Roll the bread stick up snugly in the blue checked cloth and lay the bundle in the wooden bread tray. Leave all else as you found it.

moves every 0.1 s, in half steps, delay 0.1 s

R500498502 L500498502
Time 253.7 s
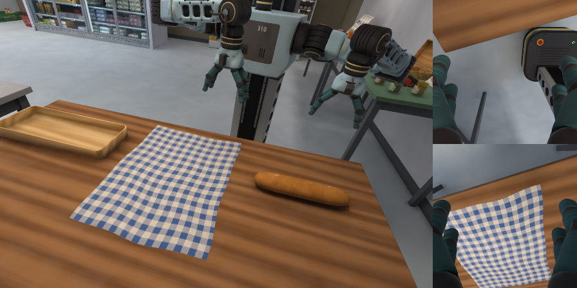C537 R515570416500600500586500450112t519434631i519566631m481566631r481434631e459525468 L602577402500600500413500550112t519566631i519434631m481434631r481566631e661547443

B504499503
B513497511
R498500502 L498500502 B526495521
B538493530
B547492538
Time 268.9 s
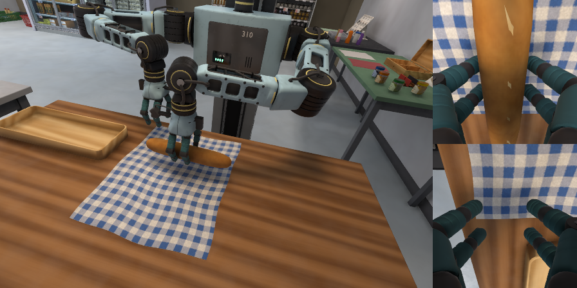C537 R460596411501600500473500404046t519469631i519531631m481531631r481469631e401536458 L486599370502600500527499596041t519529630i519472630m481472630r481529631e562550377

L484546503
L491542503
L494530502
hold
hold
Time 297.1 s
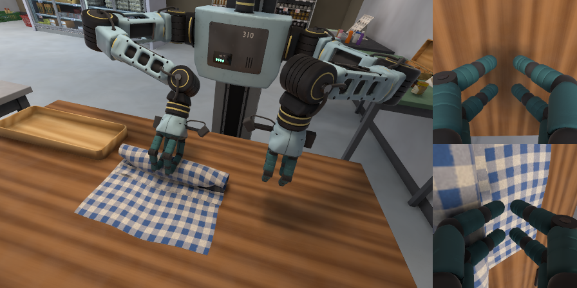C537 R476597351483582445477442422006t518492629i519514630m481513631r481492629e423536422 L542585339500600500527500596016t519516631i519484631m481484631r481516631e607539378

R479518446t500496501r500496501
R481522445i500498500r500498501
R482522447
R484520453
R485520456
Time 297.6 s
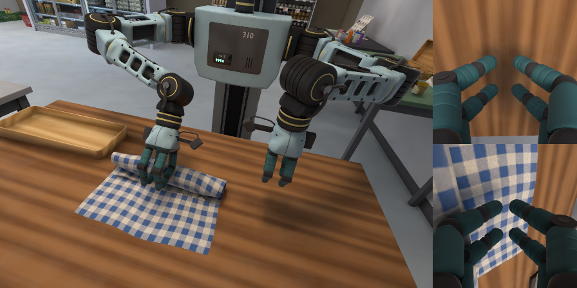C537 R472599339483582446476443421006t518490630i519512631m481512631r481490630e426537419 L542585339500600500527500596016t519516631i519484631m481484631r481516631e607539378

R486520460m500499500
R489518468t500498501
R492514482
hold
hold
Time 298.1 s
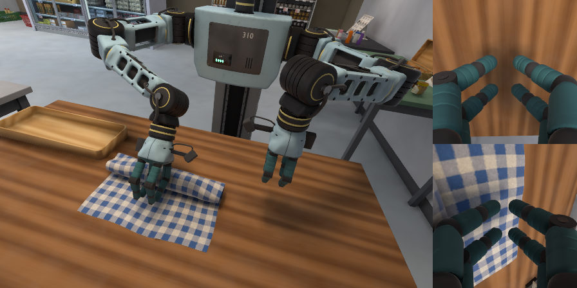C537 R470602333483582445477442422008t518488631i519512631m481512631r481489631e428539418 L542585339500600500527500596016t519516631i519484631m481484631r481516631e607539378

hold
hold
R501480502
R501458504
R503430516
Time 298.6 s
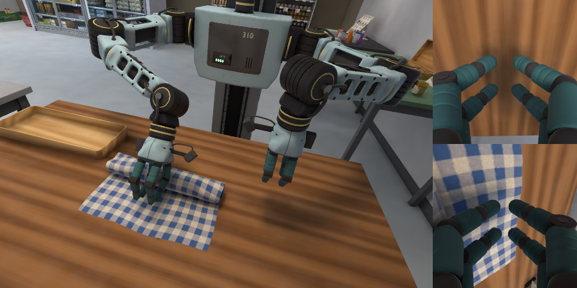C537 R470600333483581444477441422008t518488631i519512631m481511631r481488631e428539418 L542585339500600500527500596016t519516631i519484631m481484631r481516631e607539378

R508418531t500496500i500504500m500505500r500496500
R516434560500498500500e477468518
R524460583r500496500e470476525
R525490591e475488521
R524512583e484500514
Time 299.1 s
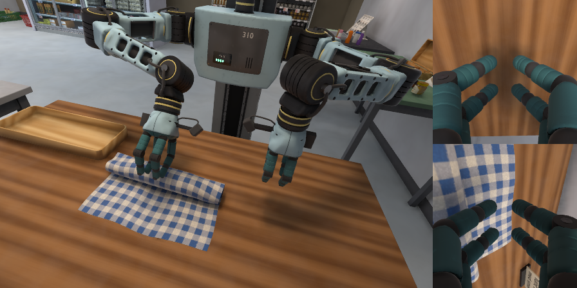C537 R473589342483580443478441423015t518484631i519515631m481516631r481485631e424534421 L542585339500600500527500596016t519516631i519484631m481484631r481516631e607539378

R515526556
R508536531
R499532503
R493524479
R487514462
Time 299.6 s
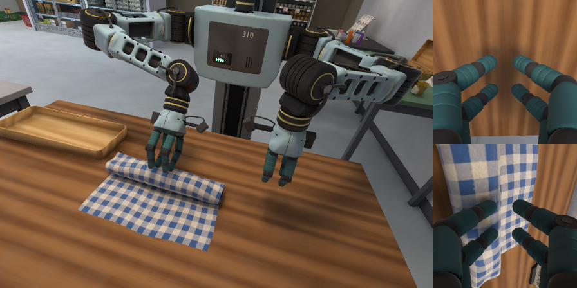C537 R475594350483581443478441422016t518484631i519516631m481516631r481484631e422535423 L542585339500600500527500596016t519516631i519484631m481484631r481516631e607539378

R485512455
R486512452
R485512456
R490496470
R496482489e503488497 Le497502499
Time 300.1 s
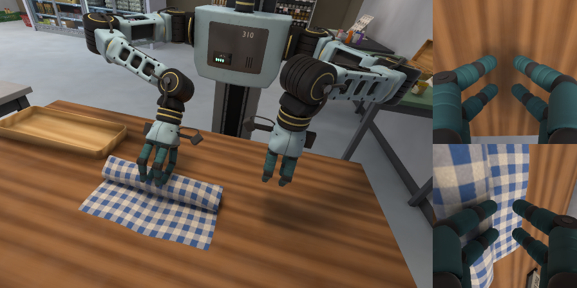C537 R473597341483581444478441422015t518485631i519516631m481516631r481485631e424537421 L542585339500600500527500596016t519516631i519484631m481484631r481516631e607539378

R504482518
R512490542
R510500543
hold
R502502512
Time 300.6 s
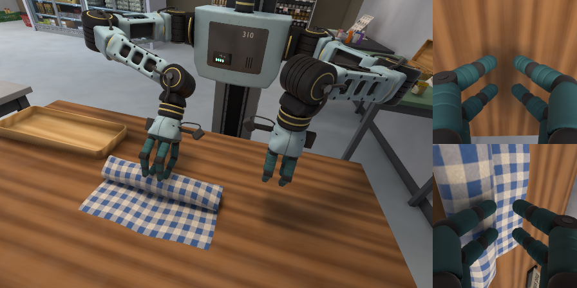C537 R474595345483581443478441422016t518484631i519516631m481516631r481484631e423536422 L542585339500600500527500596016t519516631i519484631m481484631r481516631e607539378

hold
hold
hold
R500504500
R497514497
R493522485
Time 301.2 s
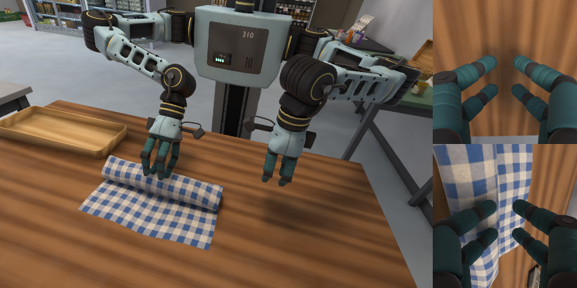C537 R474595346483581444478441422016t518484631i519516631m481516631r481484631e423536422 L542585339500600500527500596016t519516631i519484631m481484631r481516631e607539378

R491526473
R486522460
R484518453t500495502r500495502
R484516446t501493503r500493503
R483518443t501491503r500491503
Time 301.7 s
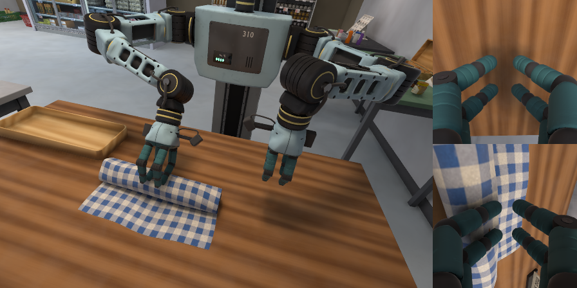C537 R472597341483581444477441422010t518489629i519516631m481516631r481489629e425537420 L542584340500600500527500596016t519516631i519484631m481484631r481516631e607539378

R482520441t501490504r500490504
R483520443t500488504r500488504
R483518444t500487504r500487504
R483518444t500487504r500487504
R483518444t501488503r500488503
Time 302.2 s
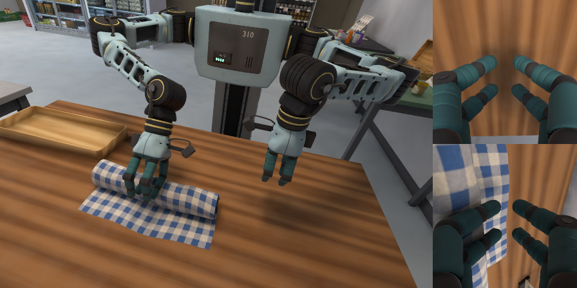C537 R469597329484582445477443421014t518486631i519516631m481516631r481486631e430539416 L542585340500600500527500596016t519516631i519484631m481484631r481516631e607539378

R483520444
R483522444
R484522446
R485520450t500497501r500496501
R487518456t500498500r500498500
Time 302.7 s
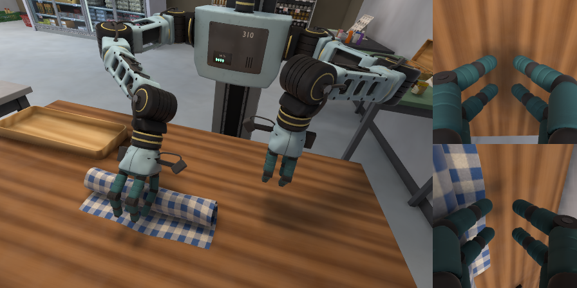C537 R466598318484583446477444421021t519479633i519516631m481516631r481479633e436541413 L542585339500600500527500596016t519516631i519484631m481484631r481516631e607539378

R488516466t499500500r500499500
Rt499502499r500501499
Rt499503499r500503499
R497500499t500503499r500504499
Rt500503499r500504499
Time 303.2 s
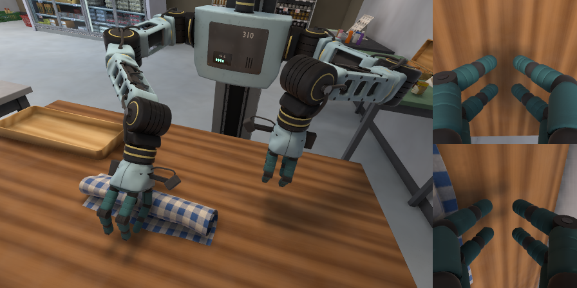C537 R464601312484582445477442422020t518480632i519516631m481516631r481479632e441543411 L542585339500600500527500596016t519516631i519484631m481484631r481516631e607539378

Rt500503499r500503499
R499494503500500500500
R499472504t500502499
R501446510497502499500r500501500
R510432537
